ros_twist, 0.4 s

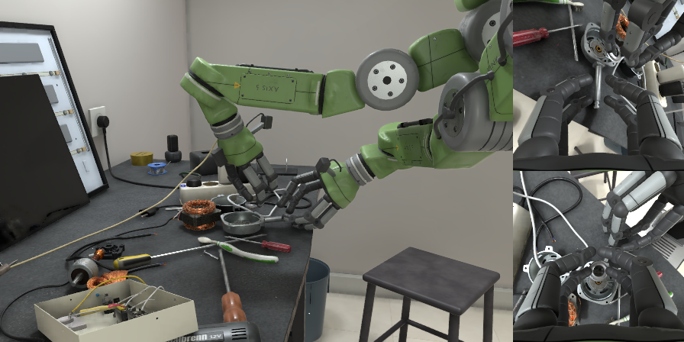R 393 -346 72, -36 -27 -89, -59 81 0, 1, tips 18 -11 143, 18 6 142, -18 19 146, -18 -19 146. L 333 -343 33, 80 -15 -58, 27 -78 57, 17, tips 18 16 147, 18 -17 147, -18 -17 146, -18 17 147. Camera 363 577 350, 4 -97 -24, -100 -4 -1

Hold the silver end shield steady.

right_twist: {linear: {x: 0.051, y: 0.033, z: -0.061}, angular: {x: 0.00, y: 0.00, z: 0.00}}
right_gripper: {position: 0.001}
right_thumb: {thumb_x: 0.000, thumb_y: 0.000, thumb_z: 0.000}
right_index: {index_x: 0.000, index_y: 0.000, index_z: 0.000}
right_middle: {middle_x: 0.000, middle_y: 0.000, middle_z: 0.000}
right_ring: {ring_x: 0.000, ring_y: 0.000, ring_z: 0.000}
left_twist: {linear: {x: 0.000, y: 0.000, z: 0.000}, angular: {x: 0.00, y: 0.00, z: 0.00}}
left_gripper: {position: 0.017}
left_thumb: {thumb_x: 0.000, thumb_y: 0.000, thumb_z: 0.000}
left_index: {index_x: 0.000, index_y: 0.000, index_z: 0.000}
left_middle: {middle_x: 0.000, middle_y: -0.002, middle_z: 0.000}
left_ring: {ring_x: 0.000, ring_y: 0.000, ring_z: 0.000}
